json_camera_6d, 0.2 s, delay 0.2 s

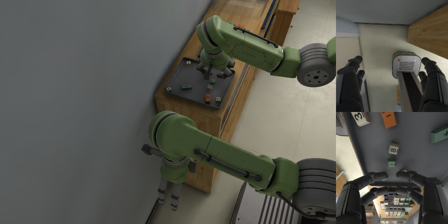R 179 -151 956, 21 28 94, -92 -25 29, 16, tips 18 -16 131, 18 16 131, -18 16 131, -18 -16 131. L 32 183 706, 10 56 82, 43 -77 48, 126, tips 18 74 147, 18 -74 147, -18 -74 147, -18 74 147. Base. Camera 749, -9 -56 -82
{"right": {"position": [0.179, -0.151, 0.956], "rotation": [-0.318, 0.925, -0.208, -0.924, -0.253, 0.286], "gripper": 0.016, "thumb": [0.018, -0.016, 0.131], "index": [0.018, 0.016, 0.131], "middle": [-0.018, 0.016, 0.131], "ring": [-0.018, -0.016, 0.131]}, "left": {"position": [0.032, 0.183, 0.706], "rotation": [-0.900, -0.304, 0.313, 0.425, -0.768, 0.478], "gripper": 0.126, "thumb": [0.018, 0.074, 0.147], "index": [0.018, -0.074, 0.147], "middle": [-0.018, -0.074, 0.147], "ring": [-0.018, 0.074, 0.147]}, "base": [0.000, 0.000, 0.000]}

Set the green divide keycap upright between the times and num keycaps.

{"right": {"position": [0.173, -0.139, 0.955], "rotation": [-0.316, 0.924, -0.213, -0.927, -0.253, 0.278], "gripper": 0.016, "thumb": [0.018, -0.016, 0.131], "index": [0.018, 0.016, 0.130], "middle": [-0.018, 0.016, 0.131], "ring": [-0.018, -0.016, 0.130]}, "left": {"position": [0.032, 0.183, 0.706], "rotation": [-0.900, -0.304, 0.312, 0.425, -0.769, 0.478], "gripper": 0.126, "thumb": [0.018, 0.074, 0.147], "index": [0.018, -0.074, 0.147], "middle": [-0.018, -0.074, 0.147], "ring": [-0.018, 0.074, 0.147]}, "base": [0.000, 0.000, 0.000]}
